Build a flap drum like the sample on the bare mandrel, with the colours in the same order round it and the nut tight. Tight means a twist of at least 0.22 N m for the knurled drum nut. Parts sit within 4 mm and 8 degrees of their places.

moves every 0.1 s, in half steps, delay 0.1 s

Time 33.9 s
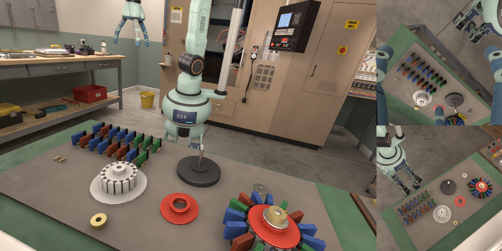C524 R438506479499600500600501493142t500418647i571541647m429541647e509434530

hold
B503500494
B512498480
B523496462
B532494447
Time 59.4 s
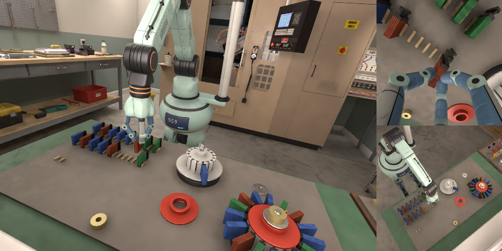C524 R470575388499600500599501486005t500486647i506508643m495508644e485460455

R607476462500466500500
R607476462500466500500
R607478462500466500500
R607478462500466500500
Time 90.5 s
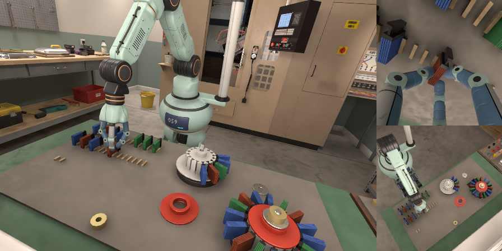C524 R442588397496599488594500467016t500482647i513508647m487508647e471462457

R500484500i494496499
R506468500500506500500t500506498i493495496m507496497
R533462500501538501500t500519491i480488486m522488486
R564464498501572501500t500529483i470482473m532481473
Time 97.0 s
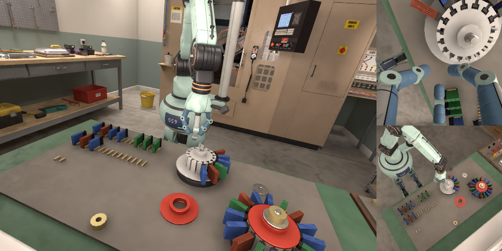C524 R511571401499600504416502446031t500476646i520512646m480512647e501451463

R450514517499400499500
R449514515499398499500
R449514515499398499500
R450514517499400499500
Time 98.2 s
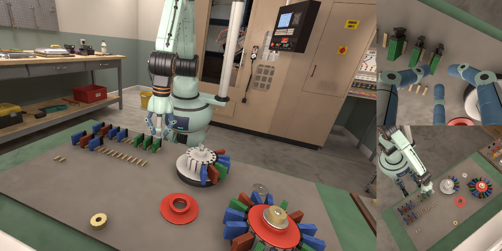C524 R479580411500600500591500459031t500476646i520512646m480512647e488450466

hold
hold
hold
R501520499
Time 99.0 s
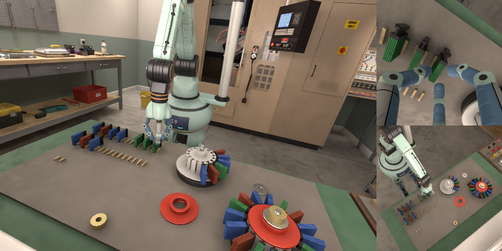C524 R479586411500600500594500467025t500479647i518510647m482510647e487454462

Rt500505500i496498500m505497500
R500500500t500505500i496497500m505497500
Rt500499500i496497500m501499499
Ri495497500
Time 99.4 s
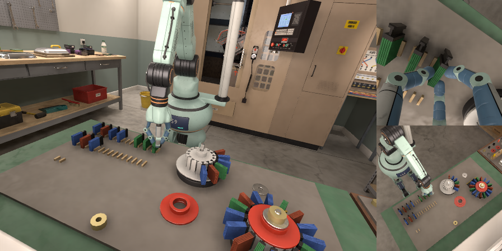C524 R479588411500600500594500466017t500483647i515509647m486508648e487455460

Rt500503499i498499499m503497499
R500498500t500516493i486491491m517490491
R500484500t500527485i474484479m529483478
R503468500500506500500t500533478i468479469m534478467
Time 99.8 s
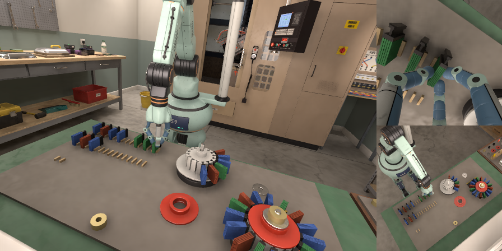C524 R479588411500600500594500466009t500484647i508507645m492507645e487454461

R519462496501538501500i473480474m527479473
R538464491501574501500i472480473m528479472
R547470489501594501500t500530480
R548474487500600500500
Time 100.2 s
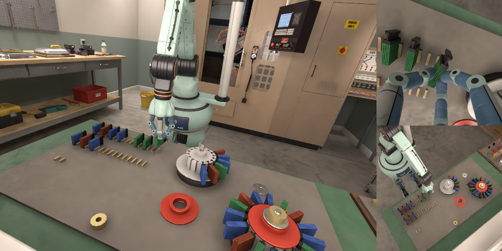C524 R483581410499600500581501442005t500485646i506507644m496507644e490451464

R551474487501604499500
R551474487501604499500
R551474487501606499500
R550476489501604499500
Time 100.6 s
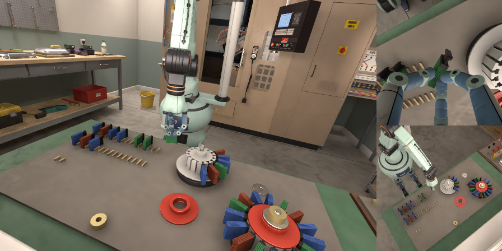C524 R495575407500600501509501400005t500485646i506507644m496507644e495449467

R550476489501604499500
R550476489501602499500
R551478487500604497500
R554484487499606499500
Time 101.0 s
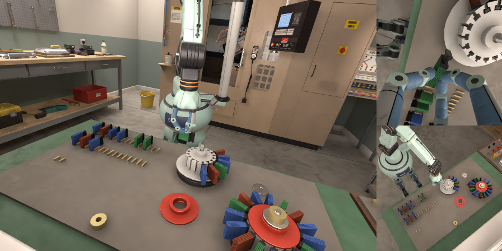C524 R504570405502600501445502417005t500485646i506507644m496507644e498449468

R556488489500604500500
R554490487499602499500
R554494487499604499500
R556498489499604499500
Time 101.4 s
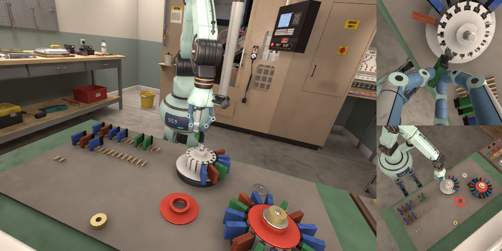C524 R518567401503600498401502489005t500485646i506507644m496507644e503449468

R554502487499600499500
R548506490499590499500
R530510494499558499500
R514512498500526500500
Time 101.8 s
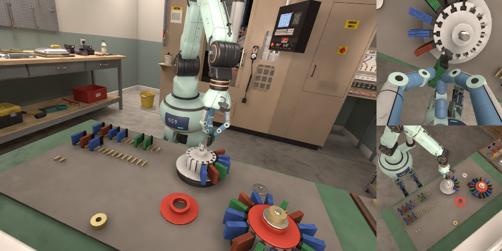C524 R528567399501600496414503550005t500485646i506507644m496507644e506450466

R504508499500510500500
hold
hold
R500500500
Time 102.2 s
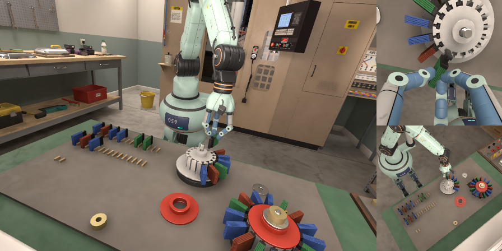C524 R530569399501600496420503560005t500485646i506507644m496507644e507451465

R500502500
R501504501503504497500
R503506500507508493500
R501508499
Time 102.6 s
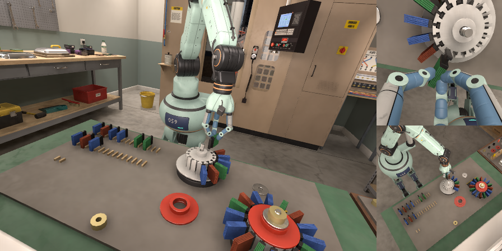C524 R530569399502600497422504562005t500485646i506507644m496507644e507451464

R500508500
R499510501
R500514500
R500510500
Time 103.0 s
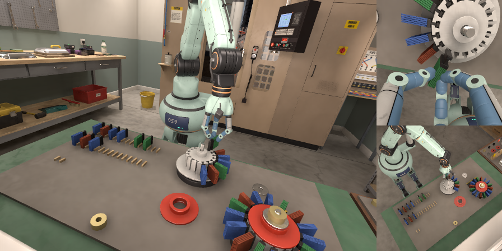C524 R530572399504600499423504563005t500485646i506507644m496507644e507452463

R500504500
Ri472480473
hold
R500502500500502500500
R500514500
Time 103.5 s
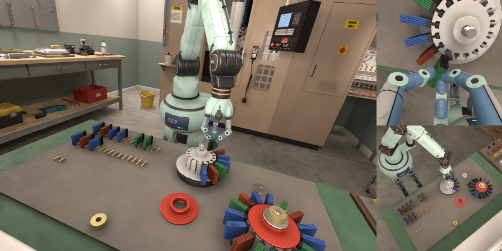C524 R530573399504600499423504563005t500485646i506507644m496507644e507453462

R500528500499502501500
R500532500
R501530501500502500500t500523486i478484481m522483480
R500522500t500508496i492494495m508494495
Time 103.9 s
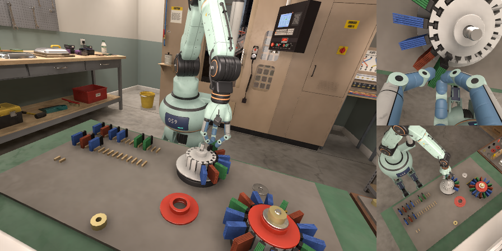C524 R530577399503600498423504564005t500485646i506507644m496507644e508455460

R500516500t500499500i501500500m499500500
Rt500497500i503502500m497502500
Rt500496500i504502500m496502500
hold
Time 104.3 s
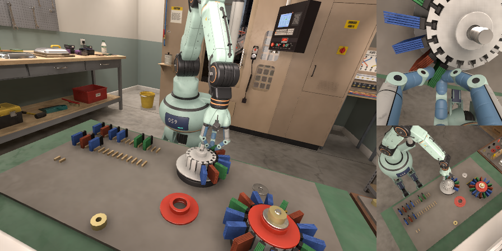C524 R530581399504600498424504565010t500483647i508508644m494508644e509456458

Ri502501500m498501500
hold
hold
R496474501500498500500
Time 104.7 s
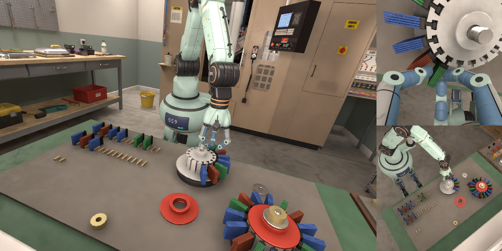C524 R530581399504600498424504565015t500480646i510509644m491510644e509456458

R489452502500490500500t500497500i507503501m492503501
R461456512500458500500t500496500i508503502m490503502
R433476519500424500500i508502502m490502502
R414492523500404500500i506501501
